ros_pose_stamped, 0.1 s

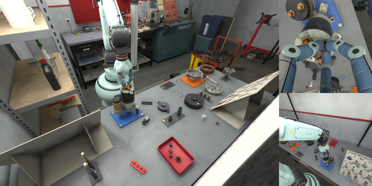R 267 -57 240, 0 0 -100, -51 86 0, 6, tips 0 -12 147, 8 4 146, -10 7 147. Base. Camera 802 -302 658, -64 41 -65, 55 84 -1
pose: {position: {x: 0.2669, y: -0.0570, z: 0.2405}, orientation: {x: 0.266, y: -0.964, z: 0.001, w: 0.001}}
gripper: {position: 0.0060}
thumb: {thumb_x: 0.0000, thumb_y: -0.0115, thumb_z: 0.1467}
index: {index_x: 0.0079, index_y: 0.0044, index_z: 0.1462}
middle: {middle_x: -0.0101, middle_y: 0.0071, middle_z: 0.1472}
base: {forward: 0.0000, left: 0.0000, turn_left: 0.000}

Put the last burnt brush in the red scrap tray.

pose: {position: {x: 0.2670, y: -0.0570, z: 0.2455}, orientation: {x: 0.266, y: -0.964, z: 0.001, w: 0.001}}
gripper: {position: 0.0000}
thumb: {thumb_x: 0.0000, thumb_y: -0.0029, thumb_z: 0.1423}
index: {index_x: -0.0002, index_y: 0.0000, index_z: 0.1414}
middle: {middle_x: 0.0006, middle_y: -0.0004, middle_z: 0.1405}
base: {forward: -0.0001, left: 0.0001, turn_left: 0.000}
